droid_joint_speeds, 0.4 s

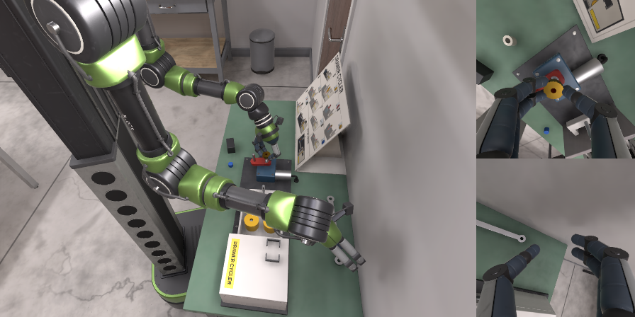R joints 38 -2 105 28 -97 32, 482 -455 195, 54 -32 -78, 12 -88 45, 48, tips 0 -33 145, 12 32 147, -12 32 147. L joints -33 -8 98 19 -54 149, 392 -19 100, 0 0 -100, 53 -85 0, 19, tips 0 17 144, 12 -19 147, -12 -19 146. Torso joints 824. Base. Camera 224 -687 901, 6 64 -76, 98 -18 -8

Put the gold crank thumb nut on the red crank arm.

[0.00, 0.00, 0.00, 0.00, 0.00, 0.00, 0.61, 0.000, 0.000, 0.000, 0.000, 0.000, 0.000, 0.000, 0.000, 0.000, -0.01, 0.01, -0.01, -0.03, 0.00, 0.02, 0.96, 0.000, 0.000, 0.000, 0.000, 0.000, 0.000, 0.000, 0.000, 0.000, 0.000, 0.000, 0.000, 0.000]
